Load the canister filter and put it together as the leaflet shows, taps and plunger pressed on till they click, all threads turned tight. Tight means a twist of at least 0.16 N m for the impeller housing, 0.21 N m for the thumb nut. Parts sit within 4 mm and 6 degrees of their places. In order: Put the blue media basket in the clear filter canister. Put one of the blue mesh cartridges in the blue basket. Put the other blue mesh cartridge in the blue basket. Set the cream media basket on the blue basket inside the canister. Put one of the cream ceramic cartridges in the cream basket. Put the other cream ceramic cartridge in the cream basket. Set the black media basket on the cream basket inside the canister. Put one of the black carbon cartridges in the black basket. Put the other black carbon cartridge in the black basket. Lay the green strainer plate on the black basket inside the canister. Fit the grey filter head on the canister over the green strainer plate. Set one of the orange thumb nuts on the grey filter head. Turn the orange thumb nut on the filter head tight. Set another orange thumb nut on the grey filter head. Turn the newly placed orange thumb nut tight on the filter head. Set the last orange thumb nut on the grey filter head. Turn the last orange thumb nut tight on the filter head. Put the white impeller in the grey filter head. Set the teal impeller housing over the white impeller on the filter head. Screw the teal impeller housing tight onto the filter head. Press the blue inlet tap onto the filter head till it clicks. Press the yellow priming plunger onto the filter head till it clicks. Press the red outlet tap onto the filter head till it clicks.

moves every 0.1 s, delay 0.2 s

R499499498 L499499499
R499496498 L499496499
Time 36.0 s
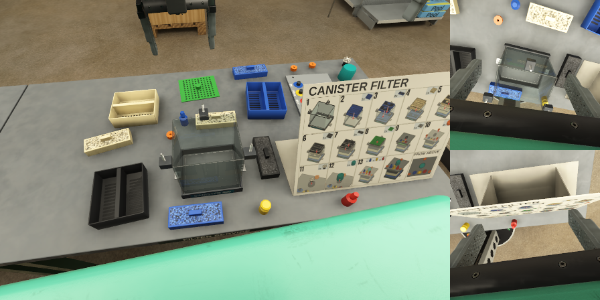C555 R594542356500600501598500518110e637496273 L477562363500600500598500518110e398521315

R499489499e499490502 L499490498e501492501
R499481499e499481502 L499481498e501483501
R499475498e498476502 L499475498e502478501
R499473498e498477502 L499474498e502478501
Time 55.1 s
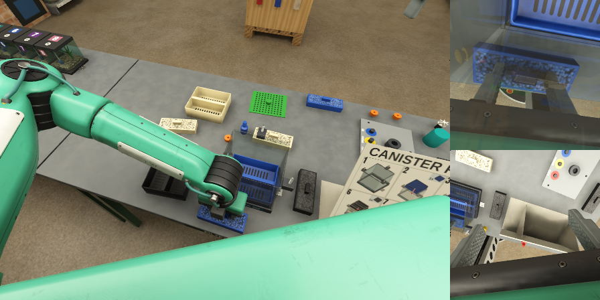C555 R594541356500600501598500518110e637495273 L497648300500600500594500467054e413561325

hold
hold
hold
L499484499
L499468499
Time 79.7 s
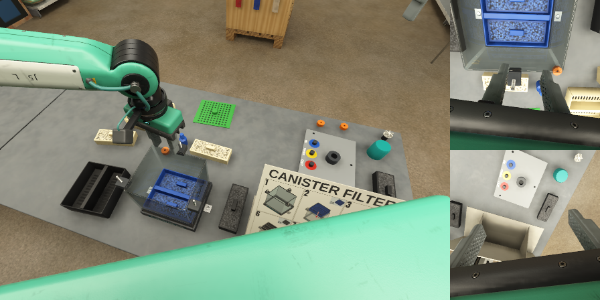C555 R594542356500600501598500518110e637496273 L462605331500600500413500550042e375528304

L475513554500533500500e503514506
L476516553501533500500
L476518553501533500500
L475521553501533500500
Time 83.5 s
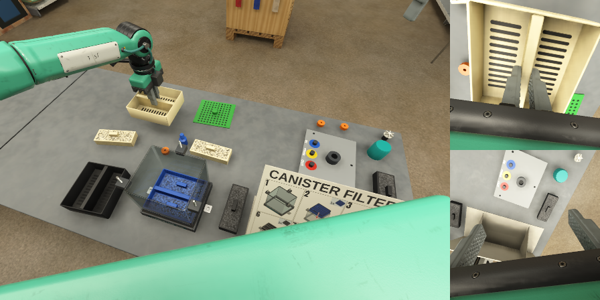C555 R595542356500600501598500518110e637496272 L442625391500600500531500595011e388552316

L539465461e503476499
L537466458e502479498
L534468454e501480497
L531469451e500479496
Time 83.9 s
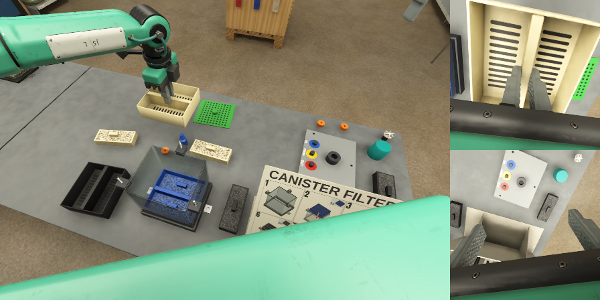C555 R595542356500600501598500518110e637496272 L459610375500600500531500595011e389541315

L526472448500501500500e500481496
L523475446e499482495
L519481444e499485495
L515487445e499488496
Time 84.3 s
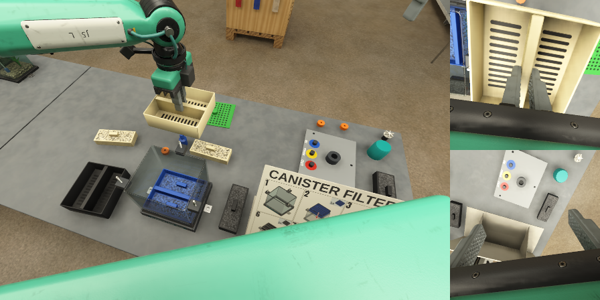C555 R594542356500600501598500518110e637496273 L471598354499600501532499595011e388532313

L510498459e498495498
L505508473
L502509487
L500503495
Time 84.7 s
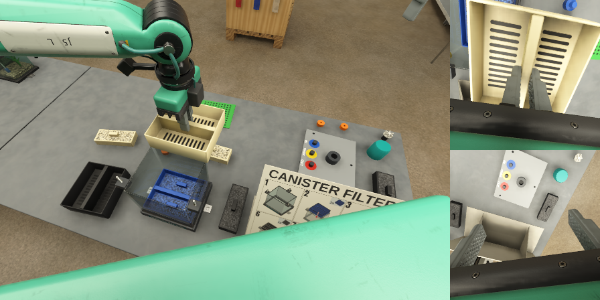C555 R594542356500600501598500518110e637496273 L477595335500600501532499595011e388526312

hold
hold
hold
hold
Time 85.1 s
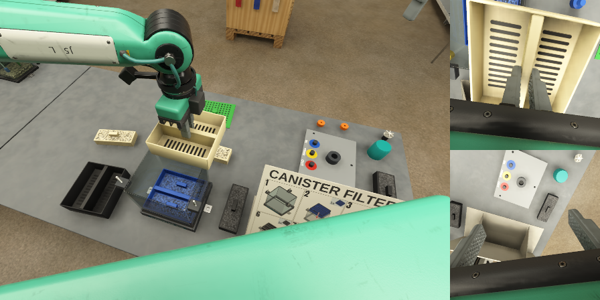C555 R594542356500600501598500518110e637496273 L477597333500600500532500595011e388527312

hold
L492499489
L484499478
L478499470
L476500466
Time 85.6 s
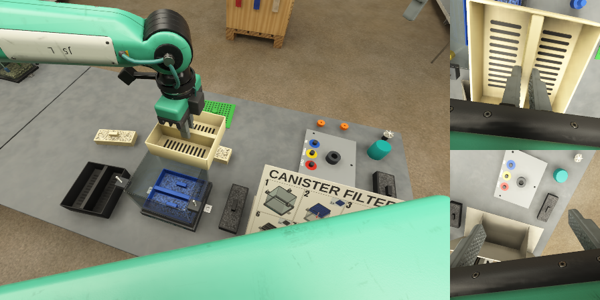C555 R594542356500600501598500518110e637496272 L476597331500600500532500595011e386527311

L477504468501500498500
L482509473502500496500
L490514482502500494500e480510486
L496516492503500494500
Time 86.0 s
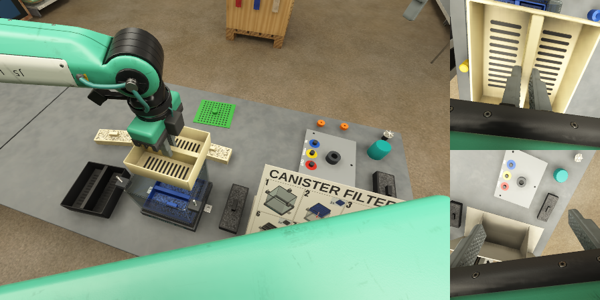C555 R594542356500600501598500518110e637496273 L467598319501600502532498595011e375528304

L494516495
L491513494
L494510496497500504500
L500508499495500508500
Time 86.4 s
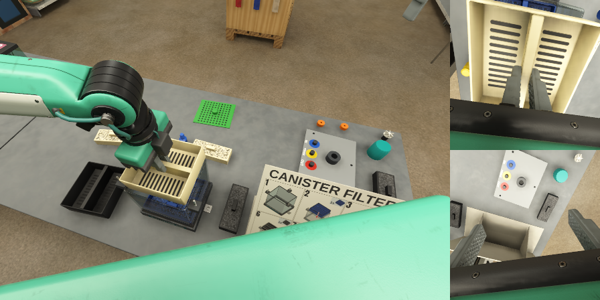C555 R595542356500600501598500518110e637496273 L464604314508600505531493595011e368532299

L501505500496500508500
hold
hold
hold
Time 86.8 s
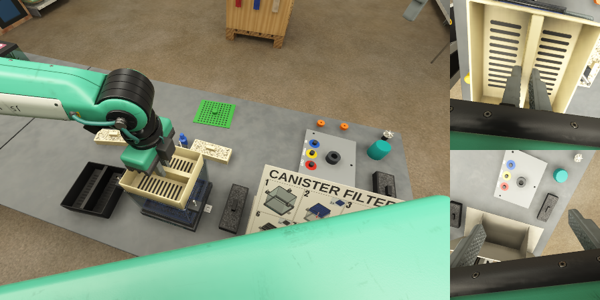C555 R595542356500600501598500518110e637496273 L463608314500600500532500595011e372533303

hold
L500513499
L500527499
L500535499
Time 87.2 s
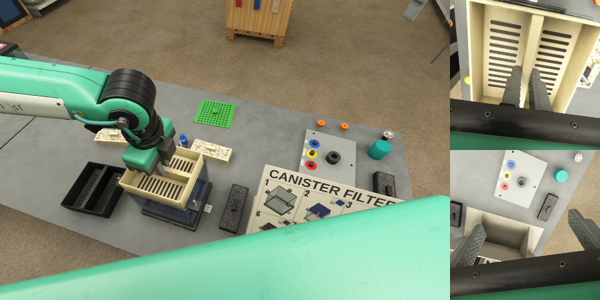C555 R594542356500600501598500518110e637496273 L463608314500600500531500595011e373533303

L501536499e505522508
L501537499e504522507
L501536499e506521507
L500528499
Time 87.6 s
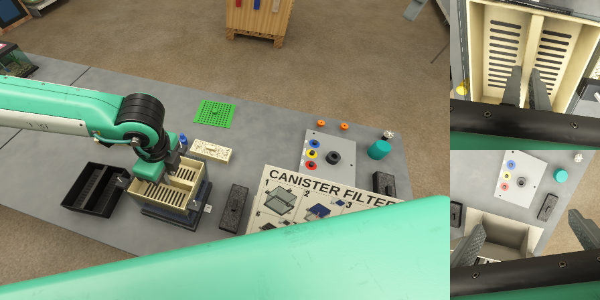C555 R595542356500600501598500518110e637496273 L463622314500600500532500595011e374541306

L500519499
L499510499
hold
hold
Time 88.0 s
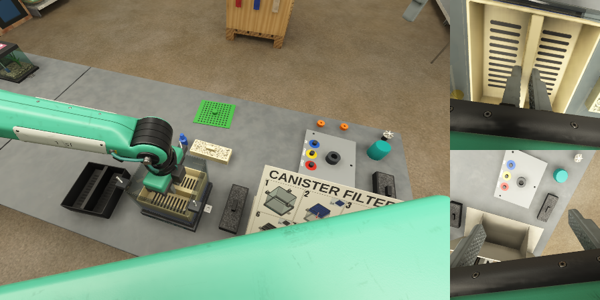C555 R595543356500600501598500518110e637496273 L464635314500600500532500595011e376549308

hold
L499499499
hold
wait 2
L499500499500500500517
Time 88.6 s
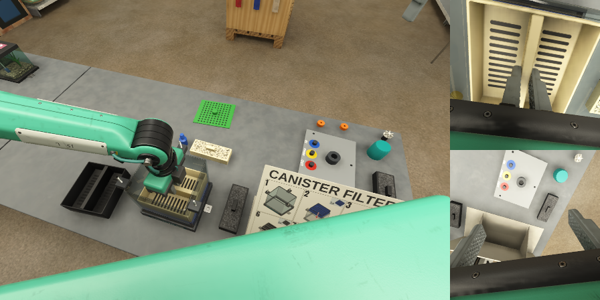C555 R594543356500600501598500518110e637496273 L464636314500600500532500595011e376550308

hold
hold
L500499499
hold
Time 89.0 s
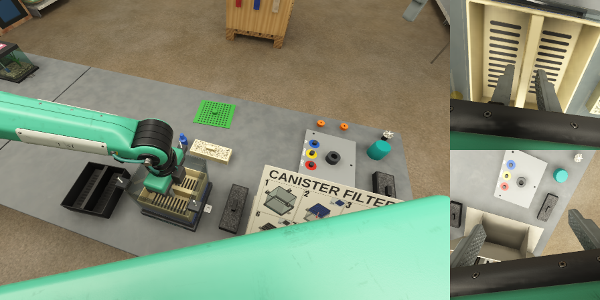C555 R595542356500600501598500518110e637496273 L464636314500600500532500595028e376550308

hold
L499499499
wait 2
L499483499500500499526
L499465499
L500450498
L499443499e497465491
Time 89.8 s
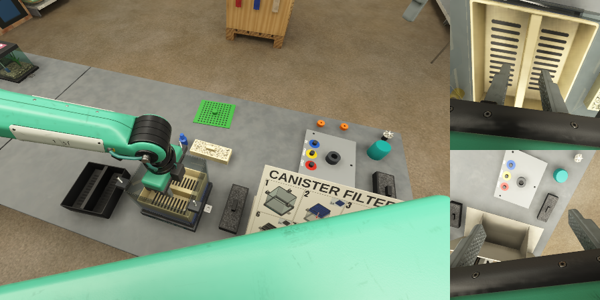C555 R595543356500600501598500518110e637496273 L463631314500600500531500595049e376548308

L494449503500496500500
L487461510500489500500
L472479523500478500500
L459493535500469500500
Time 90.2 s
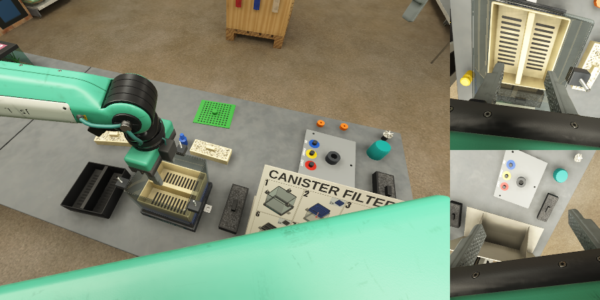C555 R595543356500600501598500518110e637496273 L462609316500600500527499596054e372535304

L453505540500464500500e478505478
L452511541500462501500e482507482
L453515542500461501500e485510486
L453518541500462500500e489513490
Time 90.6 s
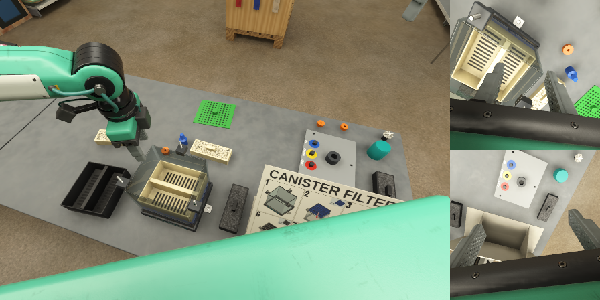C555 R594542356500600501598500518110e638496273 L446607331500600500481500598054e363534294

L453520541501463500500e492512493
L453522540501463501500e496513498
L454524540501463501500e500515503
L455527540501464501500e502515505
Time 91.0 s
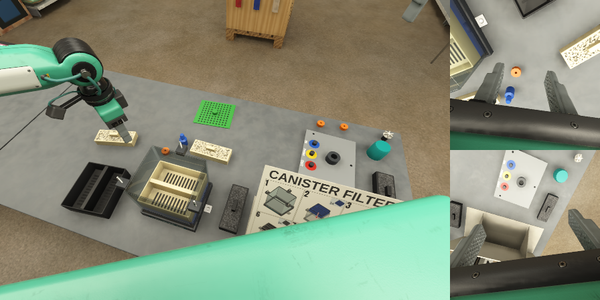C555 R595543356500600501598500518110e638496273 L426615349501600500432501573054e357539289

L457529538501465501500e506516510
L461530535501468501500e508516512
L470529527501475500500
L481526517501484500500
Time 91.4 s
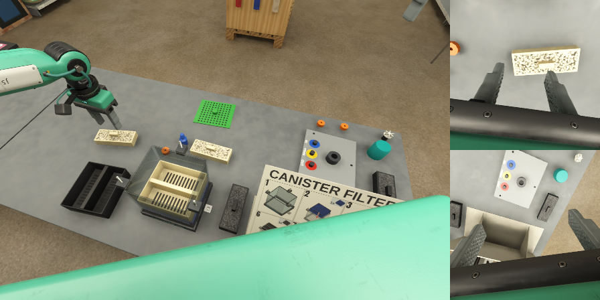C555 R595542356500600501598500518110e638496273 L407627366500600500404500528054e358544290

L491516508501492501500
hold
hold
hold
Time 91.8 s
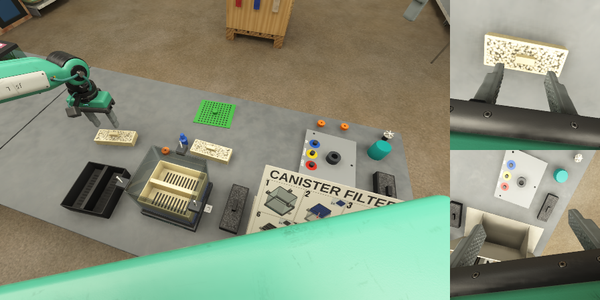C555 R595542356500600501598500518110e638496272 L400635373500600500400500507054e360550293

hold
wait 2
L501499500
hold
hold
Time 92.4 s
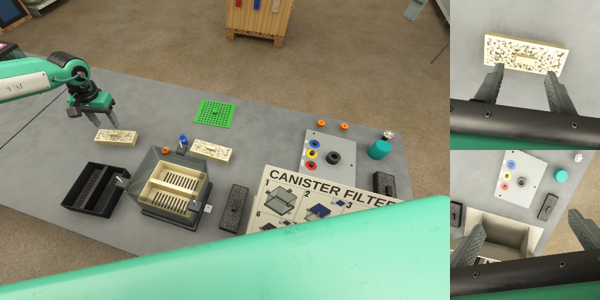C555 R595542356500600501598500518110e638496273 L400635373500600500400500508054e360550293

hold
L499514499
L498528498500501499500
L498531498
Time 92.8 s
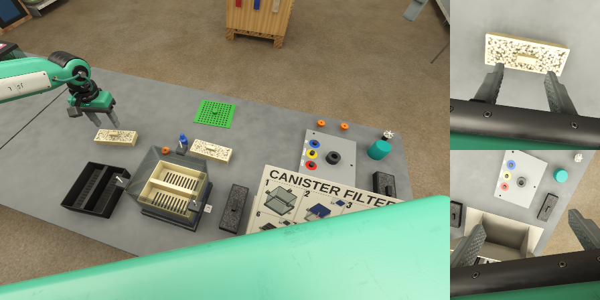C555 R595542356500600501598500518110e638496273 L400635373500600500400500508054e360550294

L499525499500500500500
L500515499
hold
hold
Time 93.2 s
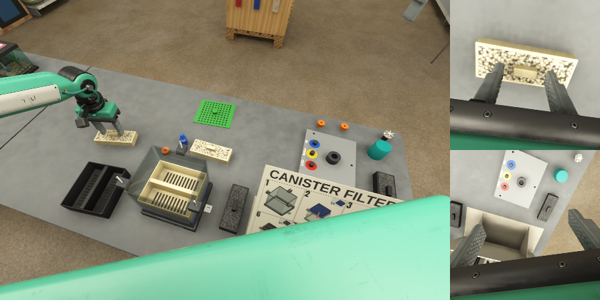C555 R595542356500600501598500518110e638496273 L400647373500600500400500509054e362556295

hold
L499499499500500500468
hold
hold
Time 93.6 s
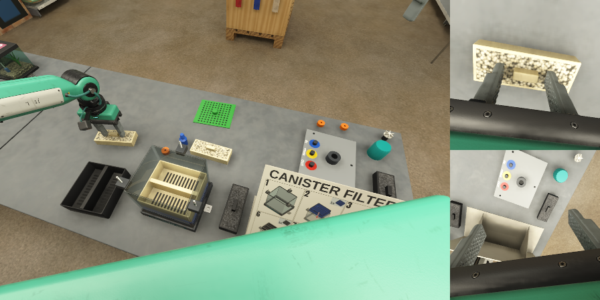C555 R595542356500600501598500518110e638496273 L400649373500600500400500508054e362557296

hold
hold
hold
L501482498
L502463497
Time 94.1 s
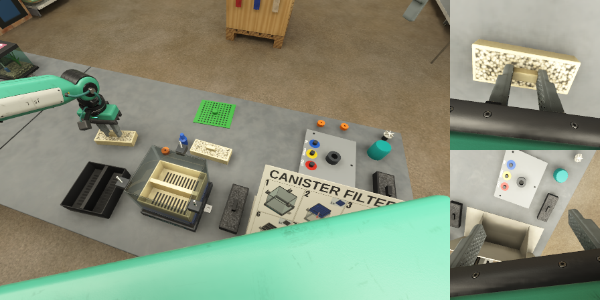C555 R595542356500600501598500518110e638496273 L399649373500600500400500508031e362557295

L509447493500501500500e495474494
L518441486500502500500e494470491
L527442479500503500500e495470491
L533450473499503500500e498476494
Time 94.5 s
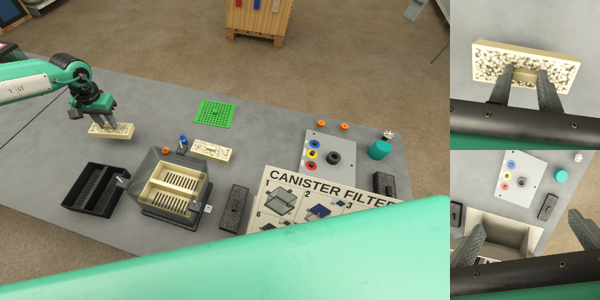C555 R595542356500600501598500518110e638496272 L402633371500600500400500509031e360551293

L539455469499504500500e500478496
L543461466500505500500e502480498
L547466464500505500500e505480501
L548471463500505499500
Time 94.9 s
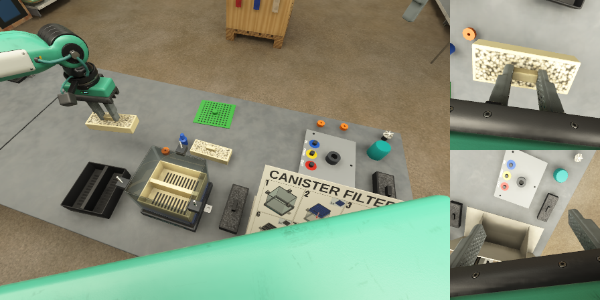C555 R595543356500600501598500518110e638496273 L417612360500600500401500515031e358539289

L550474462499505499500
L551479461499505500500
L553484459500505500500
L552489460500505500500e523487520
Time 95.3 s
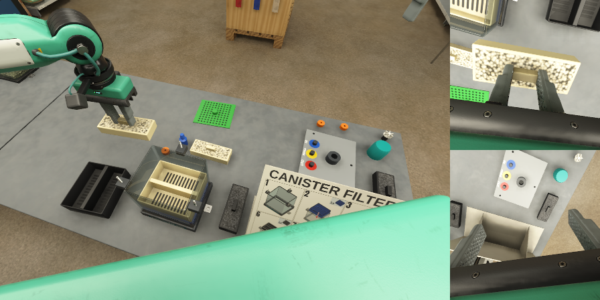C555 R595542356500600501598500518110e638496273 L437600344500600500402500522031e361531290

L551497460500505499500e527487522
L546507464500505499500
L532517474
L516522486499502500500
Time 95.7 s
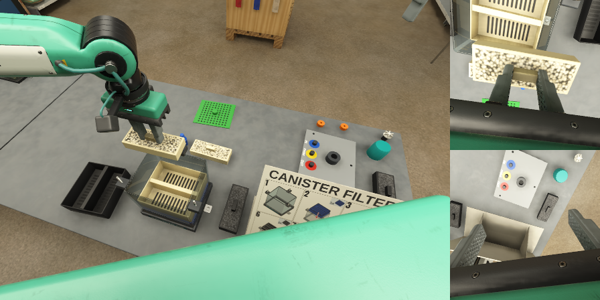C555 R595543356500600501598500518110e637496273 L459598327500600501404500529031e370525298

L505516494
L501506497
hold
hold
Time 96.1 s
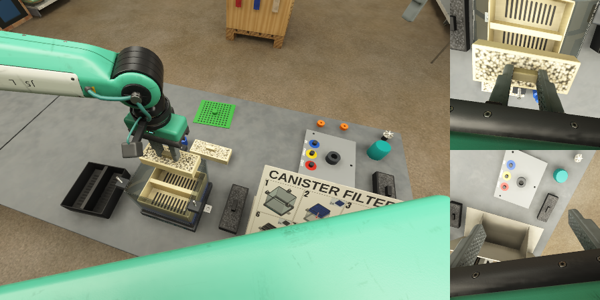C555 R594543356500600501598500518110e637496273 L466605322500600500405500532031e377527305

hold
hold
hold
hold
hold
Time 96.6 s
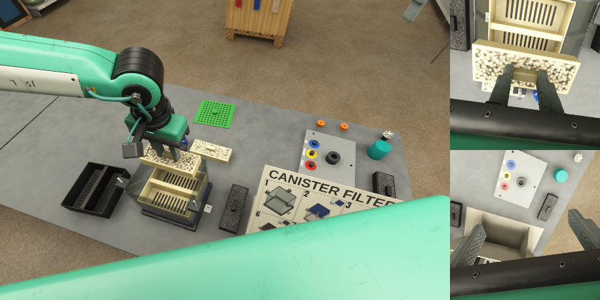C555 R595543356500600501598500518110e637496273 L466605322500600500405500532031e377527305

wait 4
L500515499
L501532499
L500540499
L500537499e504520508
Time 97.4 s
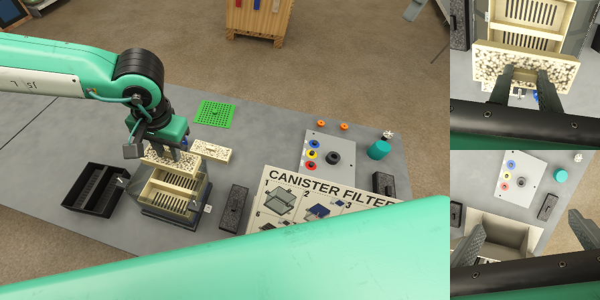C555 R595543356500600501598500518110e637496273 L466607322500600500405500532031e377529306

L499528499e504515506
L499518499e503511504
L499508498501499499500e501506501
L499502498
